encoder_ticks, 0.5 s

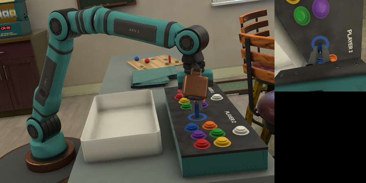R joints 43 27 75 0 78 62, 690 -586 851, 0 0 -100, 97 -26 0, 13. Base. Camera 393 -1473 1238, 11 94 -32, 98 -16 -12
2537,2355,2901,2050,2932,2754,13,0,0,2048

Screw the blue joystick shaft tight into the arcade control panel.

2537,2356,2899,2048,2934,3605,0,0,0,2048
